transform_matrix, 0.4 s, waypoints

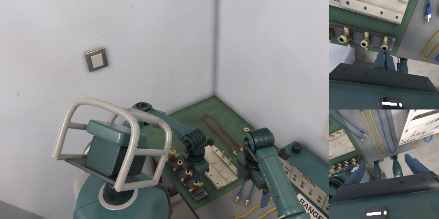R 413 -51 267, 0 0 -100, 0 -100 0, 110. L 341 183 97, 0 0 -100, 10 -99 0, 5. Base. Camera -5 -517 1096, 26 73 -64, 92 -39 -8
right matrix: 1.000 -0.001 0.000 0.413 -0.001 -1.000 0.001 -0.051 0.000 -0.001 -1.000 0.267; gripper: 0.110
left matrix: 0.995 0.102 -0.003 0.341 0.102 -0.995 0.000 0.183 -0.003 0.000 -1.000 0.097; gripper: 0.005
base: 0.000 0.000 0.000

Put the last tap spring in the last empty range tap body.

right matrix: 1.000 0.000 0.000 0.413 0.000 -1.000 0.001 -0.051 0.000 -0.001 -1.000 0.267
left matrix: 0.995 0.101 -0.002 0.341 0.101 -0.995 0.000 0.183 -0.002 0.000 -1.000 0.089; gripper: 0.000
